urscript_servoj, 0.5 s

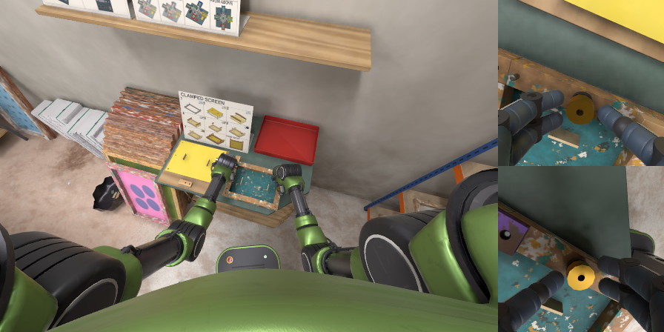R joints -3 -5 88 9 -56 161, 448 -195 56, -19 -7 -98, -93 -32 20, 31, tips 0 -25 146, 12 23 147, -12 23 147. L joints -22 11 69 -14 -46 -156, 545 56 55, -7 1 -100, 99 -7 -7, 31, tips 0 25 145, 12 -24 146, -12 -24 146. Torso joints 840. Base. Head -5 62. Camera 99 -6 986, 47 -4 -88, -8 -100 0
servoj([-0.0534, -0.0821, 1.5441, 0.1540, -0.9851, 2.8124]) # right
rq_move(192) # right
set_thumb([0.000, -0.025, 0.146]) # right
set_index([0.012, 0.023, 0.147]) # right
set_middle([-0.012, 0.023, 0.147]) # right
servoj([-0.3758, 0.1926, 1.2033, -0.2483, -0.8072, -2.7227]) # left
rq_move(191) # left
set_thumb([0.000, 0.025, 0.145]) # left
set_index([0.012, -0.024, 0.146]) # left
set_middle([-0.012, -0.024, 0.146]) # left
set_torso([0.840])
set_base([0.000, 0.000, 0.0000])
set_head([-0.0811, 1.0789])

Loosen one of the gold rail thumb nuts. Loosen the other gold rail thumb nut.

servoj([-0.0544, -0.0842, 1.5381, 0.1556, -0.9689, 2.8081]) # right
rq_move(194) # right
set_thumb([0.000, -0.021, 0.146]) # right
set_index([0.012, 0.020, 0.147]) # right
set_middle([-0.012, 0.020, 0.147]) # right
servoj([-0.3753, 0.1955, 1.1905, -0.2524, -0.7979, -2.7157]) # left
rq_move(194) # left
set_thumb([0.000, 0.021, 0.146]) # left
set_index([0.012, -0.020, 0.147]) # left
set_middle([-0.012, -0.020, 0.147]) # left
set_base([0.000, 0.000, 0.0004])
